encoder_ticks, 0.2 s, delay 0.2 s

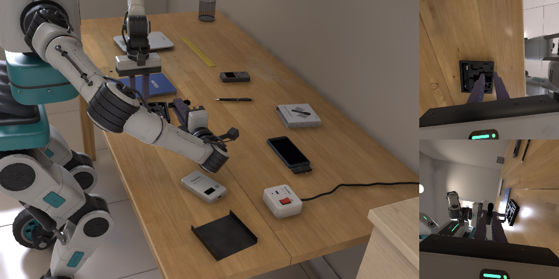R joints 60 75 -98 81 2 84 -38, 372 -268 134, 0 100 0, 0 0 -100, 14. L joints 108 -10 -115 99 -75 61 11, 306 -95 50, 0 0 -100, -100 2 0, 25. Torso joints 282. Base. Camera -45 -1381 817, 35 75 -55, 92 -38 7
2735,2906,933,2974,2075,3006,1618,14,3276,1930,742,3176,1194,2737,2168,25,282,0,0,2048

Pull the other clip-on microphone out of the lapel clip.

2735,2906,933,2975,2075,3006,1618,0,3297,1898,710,3213,1106,2688,2262,0,282,0,0,2048
